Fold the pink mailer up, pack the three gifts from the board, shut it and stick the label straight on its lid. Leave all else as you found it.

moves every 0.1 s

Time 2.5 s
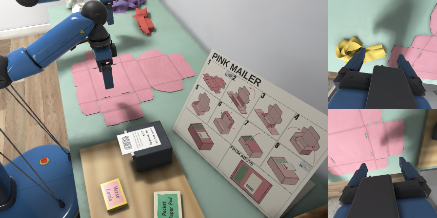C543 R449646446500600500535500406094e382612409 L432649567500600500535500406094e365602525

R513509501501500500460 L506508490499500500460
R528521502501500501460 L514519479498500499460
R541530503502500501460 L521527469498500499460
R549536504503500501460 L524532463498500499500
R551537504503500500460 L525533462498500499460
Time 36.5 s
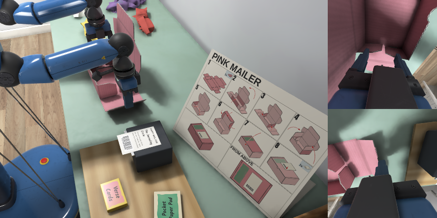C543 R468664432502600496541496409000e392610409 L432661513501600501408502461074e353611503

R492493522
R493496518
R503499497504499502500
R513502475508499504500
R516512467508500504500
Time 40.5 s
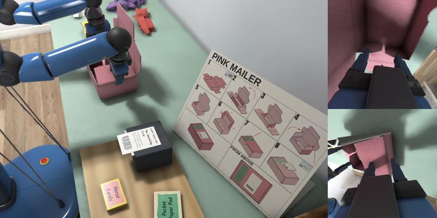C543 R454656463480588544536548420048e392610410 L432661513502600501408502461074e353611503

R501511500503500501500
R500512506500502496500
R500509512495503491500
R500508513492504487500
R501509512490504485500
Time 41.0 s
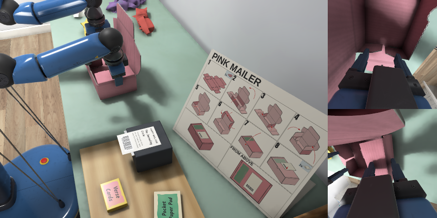C543 R454660466495592539539538416048e386611409 L432661513502600501408502461074e353611503

R503512509491504484500
R505514506494504483500
R505517503493504483500
R504519503491502484500
R505519500490501484500
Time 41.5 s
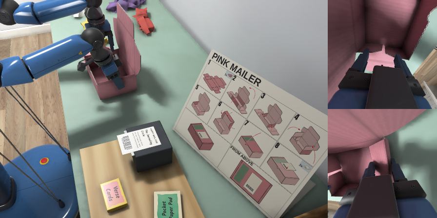C543 R455668469526593524542512410048e376613408 L432661513501600501408502461074e353611503

R507517497491501484500
R509513495497501484500
R510508495503501485500
R507504496504500490500
hold
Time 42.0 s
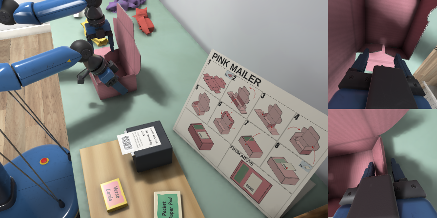C543 R458673467548585523542501409049e369615403 L432661513502600500408502461074e353611503

R502501499
hold
R502501499500500500460
R503502498500500499460
R503503498500500498460
R503503497500501499460
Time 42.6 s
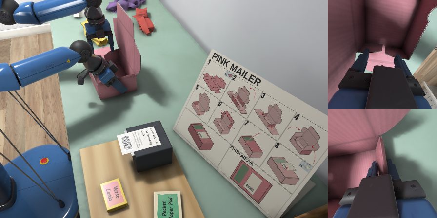C543 R458673467549584523542500409027e369615403 L432661513502600500408502461074e353611503

R504503495500501500469
hold
hold
hold
R501502501
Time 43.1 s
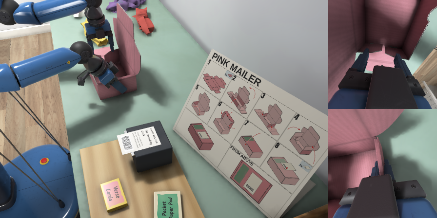C543 R459673466549584523541500409014e369615403 L432661513502600501408502461074e353611503

hold
R501502501
hold
hold
R501503501500500500507
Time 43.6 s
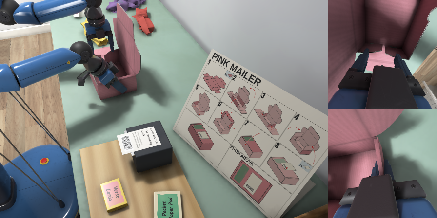C543 R459673465549584523542500409013e369615403 L432661513501600501408502461074e353611503

R501504502500500499500
R501506502501500499500
R501509502501500498500
R502511501501500498500
R501514501501500498507
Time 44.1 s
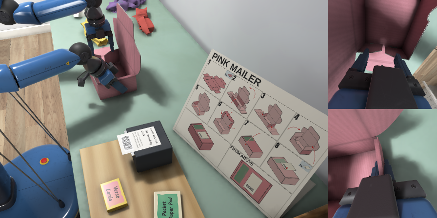C543 R459673466551583524541500409014e368615403 L432661513502600501408502461074e353610503

R501515501
R501517501501499498500
R501516502501499498500
R501516501
hold
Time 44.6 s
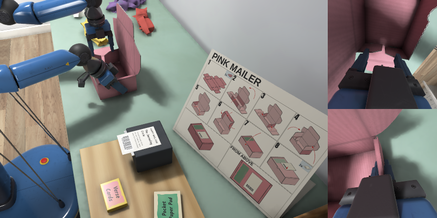C543 R460674466552582523541500409014e368615403 L432661513501600501408502461074e353610503

hold
R501508501501499499490 L499507499500500501460
R501502501 L500502498500499501460
R501500502 L499491501500495501460
L497481506500490500460
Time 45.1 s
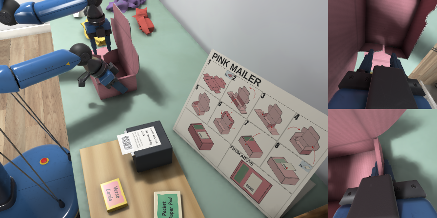C543 R460674466551582524542500409013e368615402 L432658514500600501410500456043e353611503

L493483513500480499460
L490493518500471500464
L490499521500468500500
L491501522500468500500
L490504523500467500500
